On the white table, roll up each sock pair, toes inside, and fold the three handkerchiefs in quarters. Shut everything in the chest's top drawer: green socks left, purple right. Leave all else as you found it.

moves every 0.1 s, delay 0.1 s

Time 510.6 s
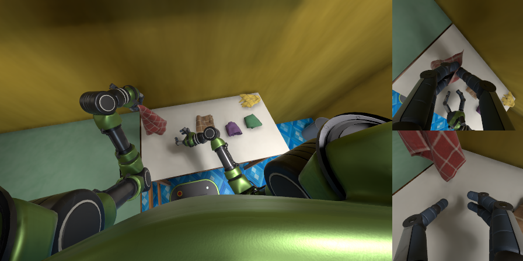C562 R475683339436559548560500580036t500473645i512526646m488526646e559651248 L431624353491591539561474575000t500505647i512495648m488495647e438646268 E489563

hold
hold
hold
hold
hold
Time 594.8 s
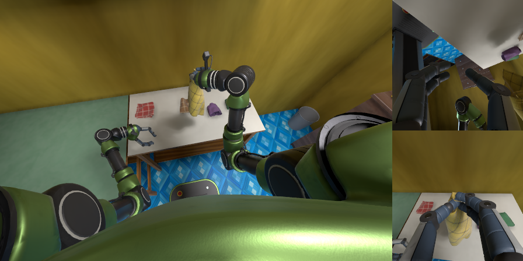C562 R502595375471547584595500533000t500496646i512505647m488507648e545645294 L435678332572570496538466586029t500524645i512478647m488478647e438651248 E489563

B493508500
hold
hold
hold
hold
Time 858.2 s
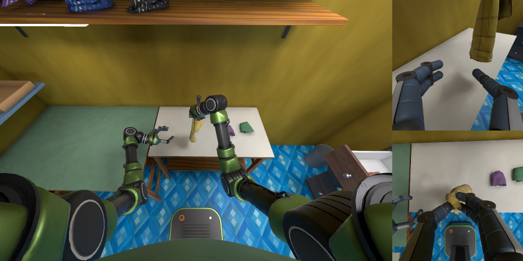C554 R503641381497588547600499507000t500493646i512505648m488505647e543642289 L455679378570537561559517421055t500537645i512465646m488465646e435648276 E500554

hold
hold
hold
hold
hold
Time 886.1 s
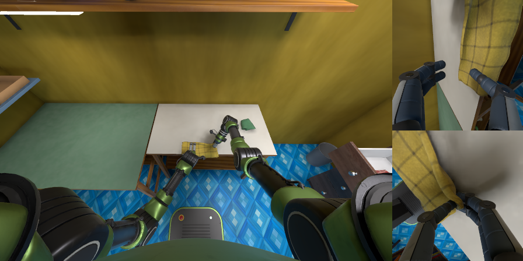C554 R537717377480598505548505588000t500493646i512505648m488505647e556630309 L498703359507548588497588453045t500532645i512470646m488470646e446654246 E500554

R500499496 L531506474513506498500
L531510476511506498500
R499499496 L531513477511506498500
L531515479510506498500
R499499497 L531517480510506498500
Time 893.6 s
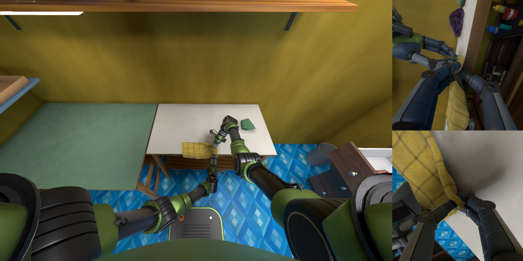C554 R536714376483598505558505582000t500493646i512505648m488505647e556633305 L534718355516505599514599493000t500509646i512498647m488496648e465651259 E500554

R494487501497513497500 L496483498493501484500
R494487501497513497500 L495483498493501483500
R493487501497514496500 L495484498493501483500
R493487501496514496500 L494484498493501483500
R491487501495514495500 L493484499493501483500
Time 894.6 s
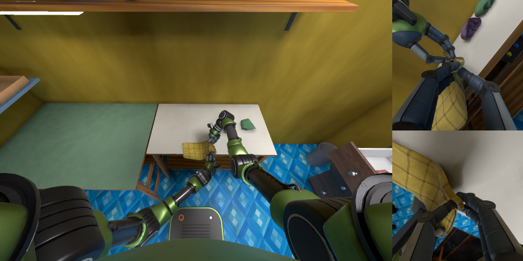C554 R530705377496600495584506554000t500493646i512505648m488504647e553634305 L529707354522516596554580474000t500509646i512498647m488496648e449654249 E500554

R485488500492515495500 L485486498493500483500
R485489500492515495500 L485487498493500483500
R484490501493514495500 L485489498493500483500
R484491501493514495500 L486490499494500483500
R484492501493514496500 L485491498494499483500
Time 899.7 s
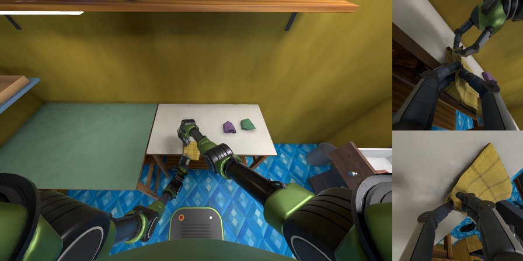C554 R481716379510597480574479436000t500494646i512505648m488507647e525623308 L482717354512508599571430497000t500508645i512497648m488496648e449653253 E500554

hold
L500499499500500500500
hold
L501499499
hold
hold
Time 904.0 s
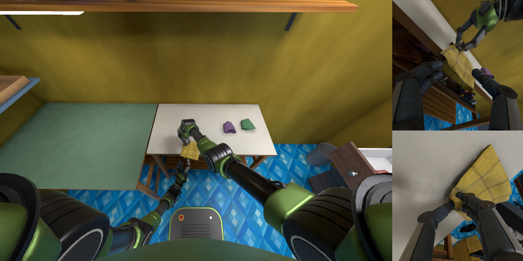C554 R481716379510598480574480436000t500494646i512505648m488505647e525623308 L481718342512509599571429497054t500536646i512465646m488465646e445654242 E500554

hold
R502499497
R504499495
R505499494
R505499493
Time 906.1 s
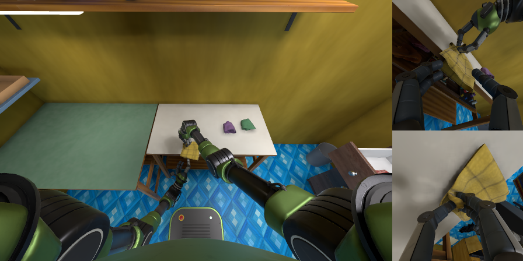C554 R483716378510598481574480436000t500494645i512506647m488506647e527628304 L480718342513509599572431496054t500536646i512465646m488465646e445654242 E500554

R500499498503500502500t500479500i500518499m500519500 L498500498503504516500
R499498499503500503500t500481500i500519500m500518500 L497500498504505519500
R499498500503500504500t500490500i500511500 L497500498504505521500
R498498501505500505500 L497500498504506522500
R498497502506500507500 L497501498504506522500
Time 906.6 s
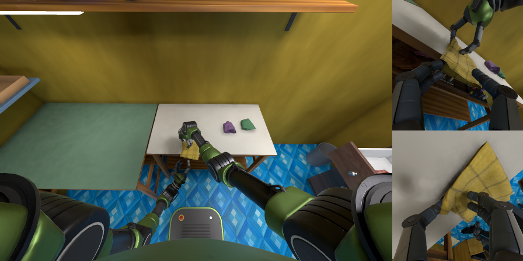C554 R482716378506599485575486435039t500471645i512527646m488527646e529631301 L479718342517508598587451489054t500536646i512465646m488465646e445653238 E500554

R497497502507500508500 L497501498505506522500
R496496502507500508500 L497501498505506522500
R495496503508500508500 L498500498505506523500
R495496504508500509500 L497501498504506523500
R495497504508500509500 L498501498504506523500
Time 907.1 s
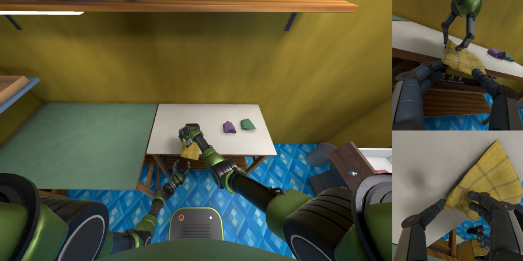C554 R480715379495600495576501435040t500471646i512528646m488528646e533636296 L478719341523508597596481479054t500536646i512465646m488465646e446653234 E500554

R494497505508500509500 L498501499504506522500
R493497505508500509500 L498501499504506522500
R493497505507500509500 L498501499504506522500
R494497504507500509500 L498501499505506522500
R496497503507500508500 L499501499505506522500
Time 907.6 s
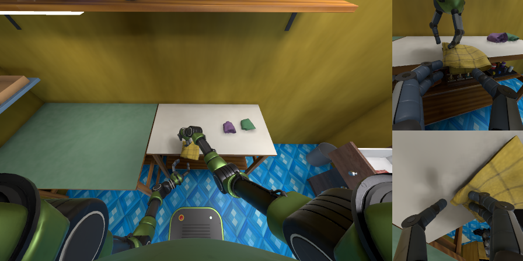C554 R477714382483598506575517436040t500471646i512528646m488528646e535639292 L478719341529510595595513470054t500536646i512465646m488465646e447652230 E500554

R496497502 L499501499505506522500
R496497502 L500501499504505522500
R497496502 L500501500506505522500
R497495502499500499500 L500502500507505521500
R498493501499497499500 L500502500509505521500
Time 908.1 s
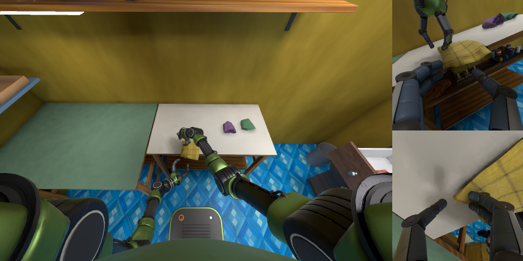C554 R475713384478597510574523436040t500471646i512528646m488528646e536640291 L477720341532512594584542466054t500536646i512465646m488465646e447652227 E500554

R499491501499493499500 L500502499510505520500
R501488501499489499500 L500503499511505520500
R502484502499488499500 L500503499511505520500
R503481502499488498500 L500503500512504520500
R504479502499488498500 L501503500512504520500
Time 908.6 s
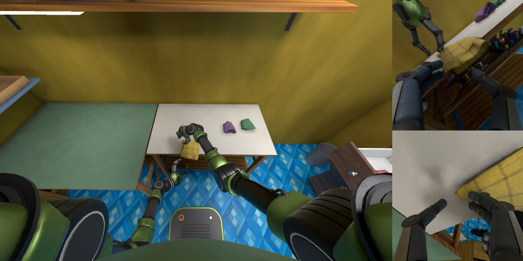C554 R475708384479598505582520446040t500471646i512528646m488528646e535638295 L477722341536508593566569469054t500536646i512465646m488465646e447652227 E500554

R505477502499488498500 L501503500512504520500
R506477501499488499500 L501503500511505520500
R507477500499488499500 L500504500511505520500
R508477500499488498500 L500504500511505520500
R510477501499488497500 L501504501512505520500
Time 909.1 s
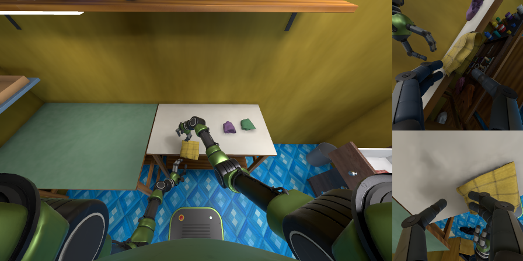C554 R477699385481598501590518460040t500471646i512528646m488528646e536636298 L477723341540504591542588478054t500536646i512465646m488465646e446652226 E500554

R512478500498487495500 L501504501512504520500
R516478499497487493500 L501504501512504520500
R520478499497488492500 L501504501511504519500
R525477499498488492500 L501504501511505519500
R529478498498488492500 L501504501510504518500
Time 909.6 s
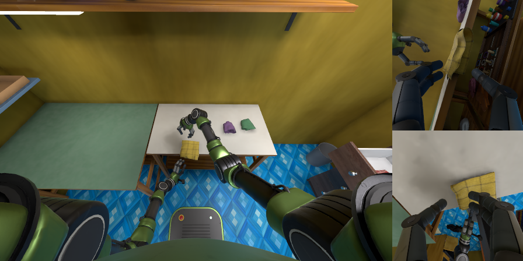C554 R484691385490599496597509476040t500471646i512528646m488528646e537633302 L478725342545501589515598491054t500536646i512465646m488465646e445652227 E500554

R531477497498488493500 L501503501509503515500
R531478497498488493500 L501502500507502511500
R523483498 L501501500504502507500
hold
R505496499500498498500
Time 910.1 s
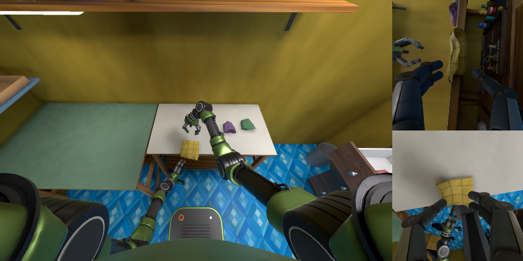C554 R494683384499600493599501489040t500471646i512528646m488528646e539632304 L478726342549500587500600500054t500536646i512465646m488465646e445652228 E500554

hold
R501499499
R500499498500500500500
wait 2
R504498498501499500500 L500500501500499500500t500503500i500497500m500497500
R508497498502498499500 L500500503499499501500
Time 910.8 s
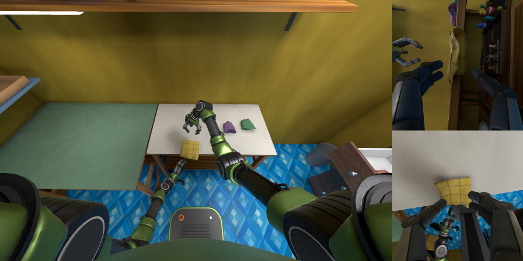C554 R494683384500600493599500490040t500471646i512528646m488528646e539632304 L478726342549501587499600500054t500536646i512465646m488465646e445652228 E500554

R514495497503496498500 L501499506498498501500t500503500
R518493497504495497500 L501499509497498502500
R522491496506493497500 L501499511496497502500
R524491495506493497500 L501499512496497502500
R525491494507492497500 L501499512495497502500
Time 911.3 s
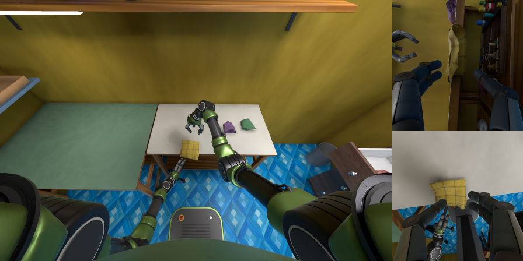C554 R501681384503600499600497496040t500471646i512528646m488528646e541635301 L478726346546505589498600496060t500539646i512462646m488463646e444652230 E500554

R525491494506492496500 L501499512495497502500
R525491494506492496500 L501499512495496502500
R525491494506493496500 L501499512496496502500
R525491493506493497500 L501499512497497502500
R526491493506493497500 L500499512497497502500
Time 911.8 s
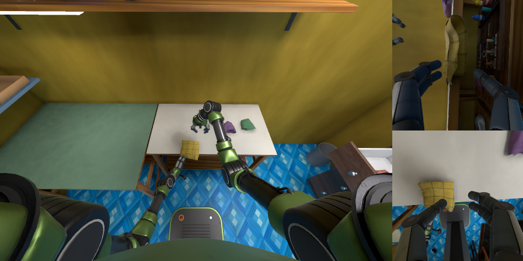C554 R511677382507599508600492506040t500471646i512528646m488528646e545639296 L478726351542511590495599490060t500539646i512462646m488462646e444653233 E500554

R526492493506493498500 L501499512497497501500
R526492493506494498500 L502499511497497501500
R525493492506494498500 L503499511497498501500
R525492492506494498500 L503499510498498501500
R525493492506493497500 L504499510498498501500
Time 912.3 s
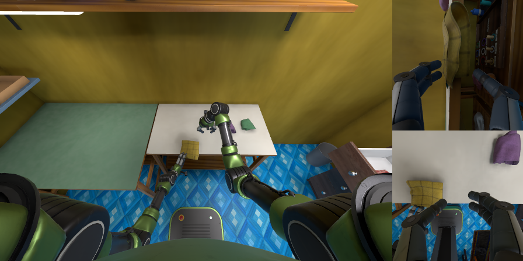C554 R521674380509598518598489514040t500471646i512528646m488528646e549643290 L479726356538516591494599485060t500539646i512462646m488462646e445653236 E500554

R526492492506493498500 L504499510498498501500
R525493492506494498500 L505499510497498501500
R523493492505495498500 L504499509497498501500
R519495493504496498500 L504499507498498501500
R515496494503496498500 L503499505
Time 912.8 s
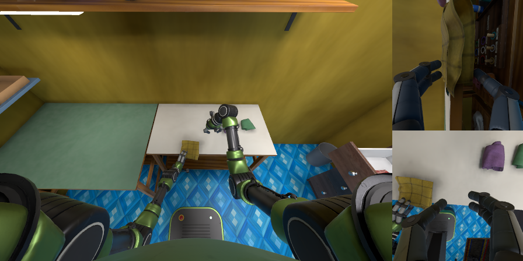C554 R530672377509596526596485522040t500471646i512528646m488528646e552645285 L480726360536519591493598482060t500539646i512462646m488462646e445653240 E500554

L502499503499499501500
hold
R501499499501500500500
hold
hold
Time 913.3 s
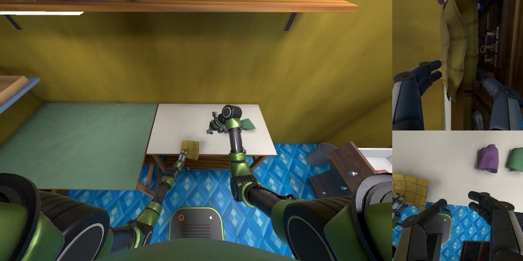C554 R533671376510595529596483524040t500471646i512528646m488528646e553646284 L481726361534521592493598481060t500539646i512462646m488462646e445653241 E500554

hold
L500500499
L500501499
L500502499
L500502499
L500502499
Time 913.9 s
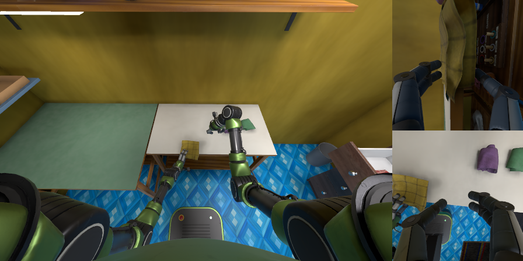C554 R533671376510595529596483524040t500471646i512528646m488528646e553646284 L481727361534521592493598481060t500539646i512462646m488462646e445654241 E500554

L500502499
L500502499
L500503499
hold
L500503500
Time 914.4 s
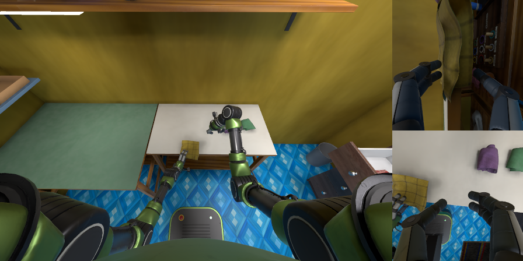C554 R533671376510595529596483524040t500471646i512528646m488528646e553646284 L481728361534521592493598480060t500539646i512462646m488462646e445654242 E500554

L500502500
L500502500
L500502499
L500502499
L500503499
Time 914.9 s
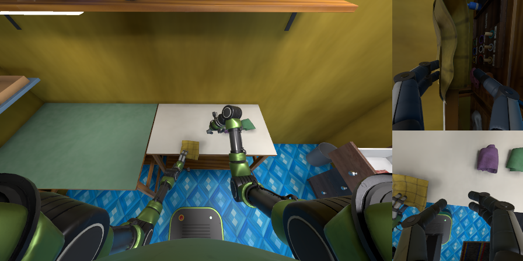C554 R533671376510595529596483524040t500471646i512528646m488528646e553646284 L481729361534521592493598481060t500539646i512462646m488462646e446654243 E500554

L500503499
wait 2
L500499500
Li500502500
Lm500503501
Li500502501
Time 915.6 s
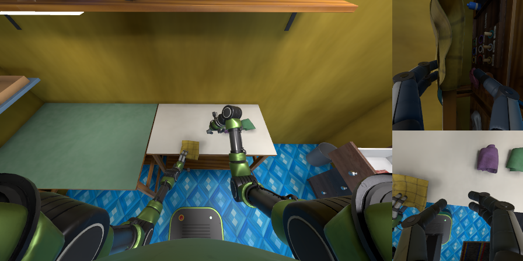C554 R533671376510595529596483524040t500471646i512528646m488528646e553646284 L481729361534521592493598481061t500539646i512461647m488461647e446654243 E500554

Li500502501m500503500
hold
Li500502500
L501499499502500499500i500502500m500503500
L502499498504501498500
L502500497505501498500
L503500496505500498500i500502499m500503499
L503500496505500498500
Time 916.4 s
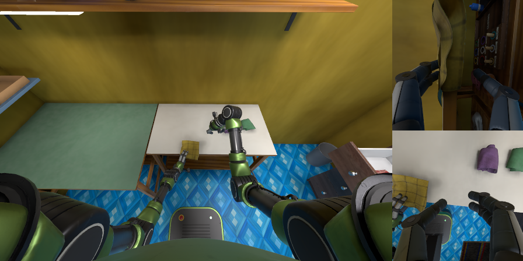C554 R533671376510595529596483524040t500471646i512528646m488528646e553646284 L481729361535516592494599485060t500539646i512462647m488462647e446654243 E500554

L503500496505500498500
L503501497506500498500
L503501497506500498500m500501500
L503501497506500498500
L503501496505500498500i500501500
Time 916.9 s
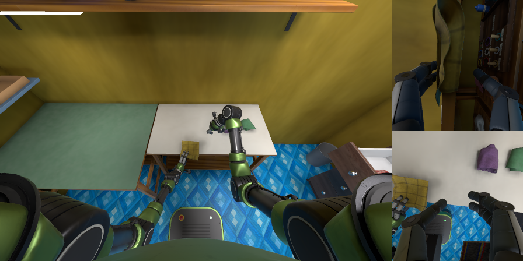C554 R533671376510595529596483524040t500471646i512528646m488528646e553646284 L483729360535507593498600494059t500539646i512463646m488463646e446654244 E500554

L503500496505500498500i500501500m500501500
L504500496505501498500i500499500
L504500496506501497500
L502500497505500498500m500501500
L501500498
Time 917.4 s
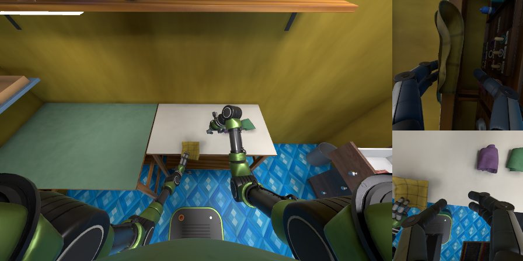C554 R533671376510595529596483524040t500471646i512528646m488528646e553646284 L484730359536500593500600500060t500539646i512462646m488463646e446654245 E500554

hold
hold
L500499499501500500500
Lm500501500
Lm500500501
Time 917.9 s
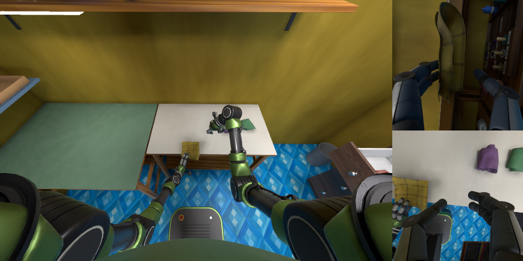C554 R533671376510595529596483524040t500471646i512528646m488528646e553646284 L484730359536499593500600501060t500539646i512462646m488463646e446654246 E500554

hold
Lm500499500
Lm500500499
Lt500499500i500501500m500501499
L500497499t500491500i500509500m500510500
L501494499500500500500t500498500i500501500m500501500
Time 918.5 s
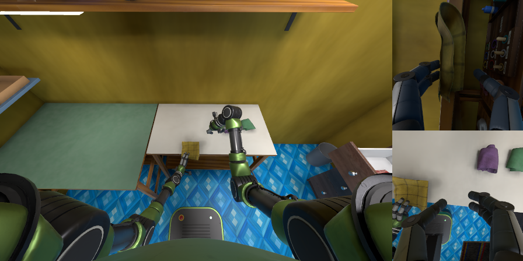C554 R533671376510595529596483524040t500471646i512528646m488528646e553646284 L484730359536499593500600501059t500538646i512463646m488463646e446654246 E500554

L500492499t500495499i500504500m500505500
L500491499t500495500i500505500m500505500
L500491499t500495500
L500492499t500496500i500505500m500505500
L500493499t500497500i500505500m500505500
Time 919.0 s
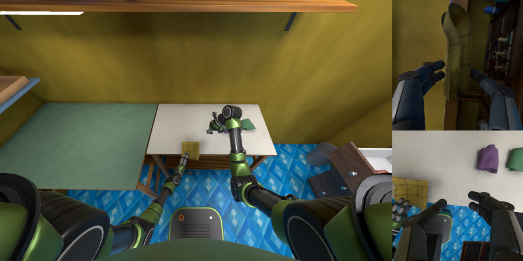C554 R533671376510595529596483524040t500471646i512528646m488528646e553646284 L484727359536498593501600501044t500530645i512469647m488470647e445654243 E500554

L500493499t500496499i500503499m500503499
L501494499t500492498i500506499m500506499
L501495499t500498500i500502500m500502500
Lt500496500i500504500m500504500
L500497499t500503502i500499501m500499501
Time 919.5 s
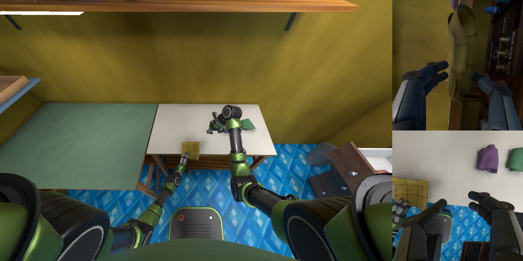C554 R533671376510595529596483524040t500471646i512528646m488528646e553646284 L484725359536499593500600501033t500525645i512475646m488475646e445654241 E500554

L500498499t500503501
Lm500498500
Li500499500
hold
Lt500494500i500505500m500505500
L500500496m500505500
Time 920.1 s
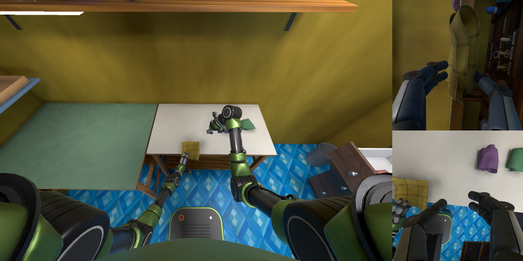C554 R533671376510595529596483524040t500471646i512528646m488528646e553646284 L484724358536499593500600501035t500527646i512475647m488475646e445654241 E500554

L500500494t500499500i500505500
L500499493t500500499i500505500m500505500
L500498493i500505500m500505500
L500497495i500505500m500505500
L500496497i500505500m500505500
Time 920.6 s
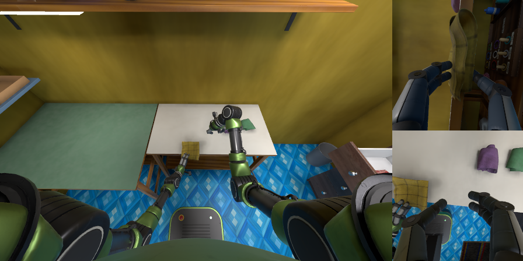C554 R533671376510595529596483524040t500471646i512528646m488528646e553646284 L484724356535499593500600501026t500526645i512483647m488483646e444653240 E500554

L501496499i500505500m500505500
L500496499i500505500m500505500
L501496499i500506500m500505500
L500496499i500506500m500505500
L500495499i500506500m500505500
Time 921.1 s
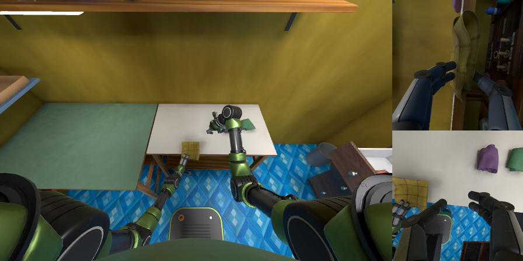C554 R533671376510595529596483524040t500471646i512528646m488528646e553646284 L484723356536499593500600501019t500526645i512491647m488490647e444653238 E500554

L500496499i500506500m500505500
L500497499i500506500m500505500
Li500506500m500505500
Lm500506499
Lt500497499i500503498m500503498
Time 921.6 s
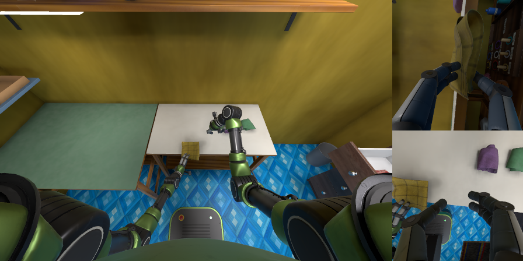C554 R533671376510595529596483524040t500471646i512528646m488528646e553646284 L484722356535499593500600501013t500527646i512499647m488495647e444653238 E500554

Lt500490497i500506496m500507496
Lt500484495i500510494m500511494
Lt500483495m500512495
hold
hold
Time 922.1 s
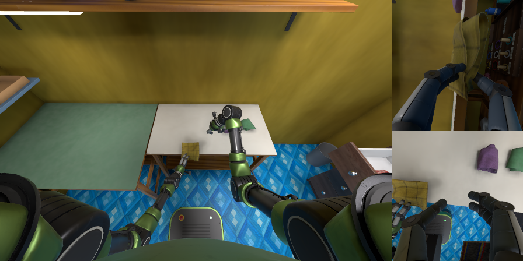C554 R533671376510595529596483524040t500471646i512528646m488528646e553646284 L484722356535499593500600501007t500526645i512508642m488496646e444653238 E500554

hold
hold
L500498498
hold
L500498497
L500498496
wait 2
L500501496t500488496i500505499m500510495
L501500499m500507497
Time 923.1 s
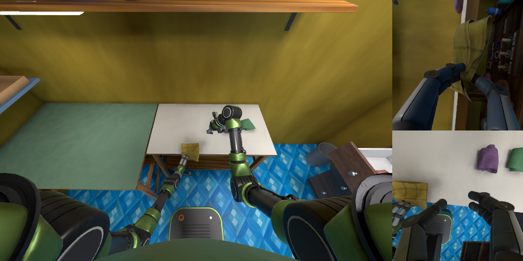C554 R533671376510595529596483524040t500471646i512528646m488528646e553646284 L484722356535498593500600502000t500519644i512505643m488502644e443653237 E500554

hold
Li500506497m500507497
L500498499t500489496
hold
L500498499
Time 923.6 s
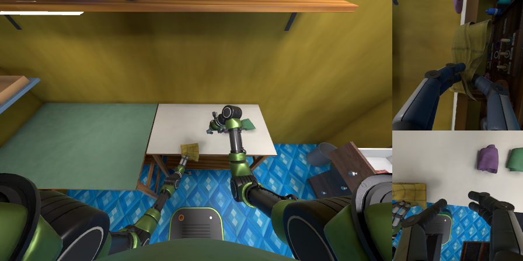C554 R533671376510595529596483524040t500471646i512528646m488528646e553646284 L484722355536499593500600501000t500518644i512506644m488503644e443653237 E500554

hold
hold
hold
L501496500498500501500
L501492501496500502500
L501486503493501503500
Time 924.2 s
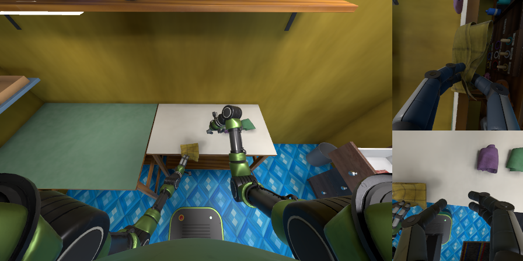C554 R533671376510595529596483524040t500471646i512528646m488528646e553646284 L484720356536501593499600499000t500518644i512506644m488504644e443653236 E500554

L501481505490501504500
L501476507487502505500
L502474508486502506500
L502473509486502506500
L503473510486502506500
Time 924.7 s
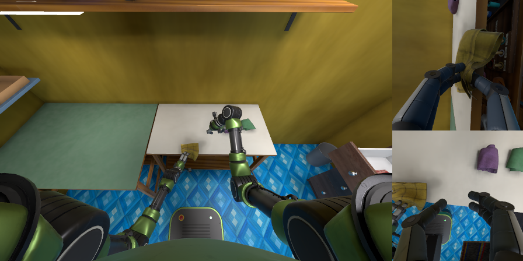C554 R533671376510595529596483524040t500471646i512528646m488528646e553646284 L485712358537518591493598483000t500518644i512505644m488504644e443653233 E500554

L503473512486501506500
L504474514486500506500
L504475515487500506500
L504475515487500506500
L504475516487500505500
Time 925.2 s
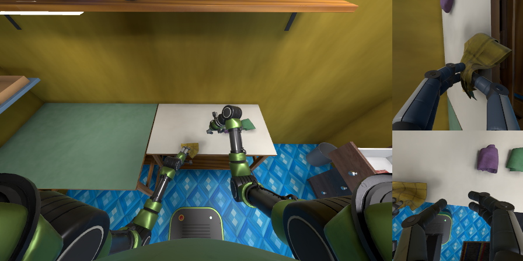C554 R533671376510595529596483524040t500471646i512528646m488528646e553646284 L486703364536538585485592465000t500518644i512505644m488504644e445653240 E500554

L505475515487500505500
L505475515487500505500
L505474514488500506500
L505474513489500505500
L505474513490500505500
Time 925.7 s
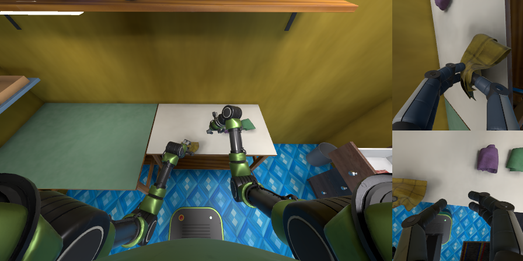C554 R533671376510595529596483524040t500471646i512528646m488528646e553646284 L488693370532555577478584449000t500518644i512505644m488504644e448653253 E500554

L505474513490500504500
L505474512490500504500
L504474512490500504500
L504475510491500504500
L503479509493500503500
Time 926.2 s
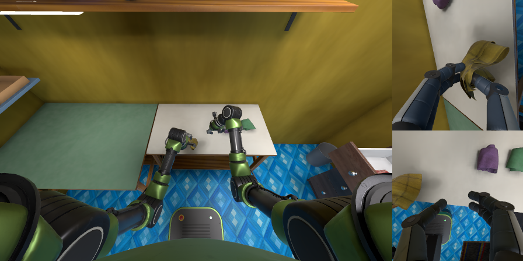C554 R533671376510595529596483524040t500471646i512528646m488528646e553646284 L490683375528568568474574438000t500518644i512505644m488504644e453651266 E500554

L503484506494500503500
L502490503
hold
hold
hold
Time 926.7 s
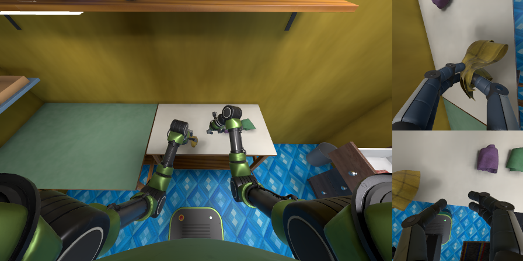C554 R533671376510595529596483524040t500471646i512528646m488528646e553646284 L490680376527571565472570435000t500518644i512505644m488504644e455650272 E500554

hold
hold
hold
L499500500
hold
